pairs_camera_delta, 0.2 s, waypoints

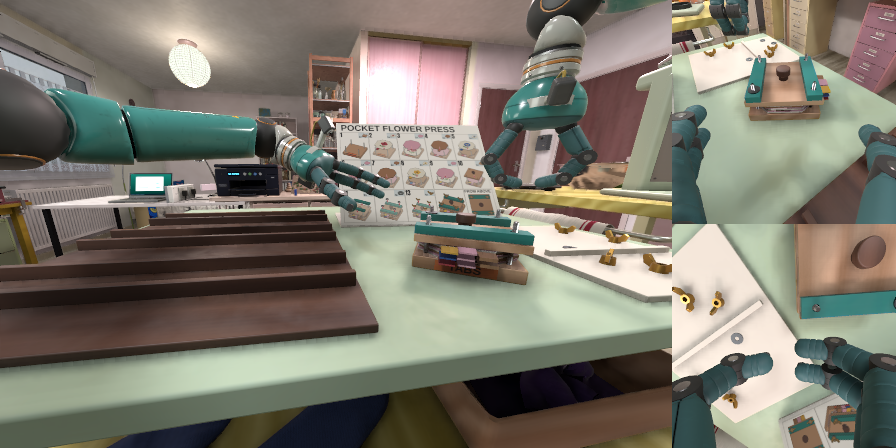R 293 -54 345, -1 97 23, -90 -11 43, 17, tips 0 -18 129, 12 17 131, -12 16 131. L 53 -49 372, 82 50 -28, -46 27 -85, 126, tips 0 79 143, 12 -77 144, -12 -77 144. Base. Camera 925, 0 -97 -23

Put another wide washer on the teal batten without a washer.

R: position x=+52 y=+5 z=-8 rotation rx=+0.0 ry=-11.7 rz=-2.7 thumb thumb_x=+0 thumb_y=+0 thumb_z=+0 index index_x=+0 index_y=+0 index_z=+0 middle middle_x=+0 middle_y=+0 middle_z=+0 | L: position x=+0 y=+0 z=+0 grip=-1 thumb thumb_x=+0 thumb_y=+0 thumb_z=+0 index index_x=+0 index_y=+0 index_z=+0 middle middle_x=+0 middle_y=+0 middle_z=+0 | base forward=+0 left=+0 turn_left=+0.0
